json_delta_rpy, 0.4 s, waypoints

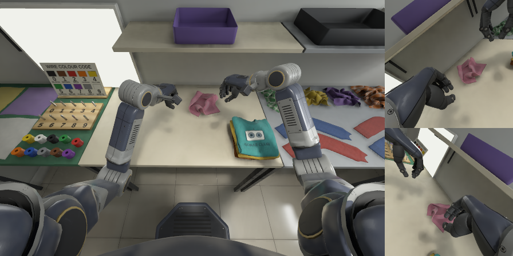R 559 -138 988, 12 19 -97, 80 56 21, 10, tips 15 34 124, 21 59 126, 4 60 126, -13 60 122, -27 62 109. L 539 84 968, 18 -14 -97, -94 25 -21, 10, tips 15 -34 124, 21 -59 125, 4 -60 125, -12 -60 122, -27 -62 109. Base. Head 0 55. Camera 107 3 1406, 57 0 -82, 0 -100 0

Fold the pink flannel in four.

{"right": {"position": {"x": 0.1, "y": -0.8, "z": 0.0}, "rotation": {"roll": 0.2, "pitch": 0.0, "yaw": 0.0}, "thumb": {"thumb_x": 0.3, "thumb_y": -0.6, "thumb_z": -0.1}, "index": {"index_x": 0.0, "index_y": -0.1, "index_z": 0.0}, "middle": {"middle_x": 0.0, "middle_y": -0.1, "middle_z": 0.0}, "ring": {"ring_x": 0.0, "ring_y": -0.1, "ring_z": 0.0}}, "left": {"position": {"x": 0.1, "y": -0.5, "z": -0.1}, "rotation": {"roll": 0.2, "pitch": 0.0, "yaw": 0.0}, "thumb": {"thumb_x": 0.1, "thumb_y": 0.3, "thumb_z": 0.1}, "index": {"index_x": 0.0, "index_y": -0.2, "index_z": 0.1}, "middle": {"middle_x": 0.0, "middle_y": -0.2, "middle_z": 0.1}, "ring": {"ring_x": 0.0, "ring_y": 0.1, "ring_z": 0.0}, "little": {"little_x": -0.1, "little_y": 0.1, "little_z": 0.0}}, "base": {"forward": 17.8, "left": 52.1, "turn_left": 0.0}}
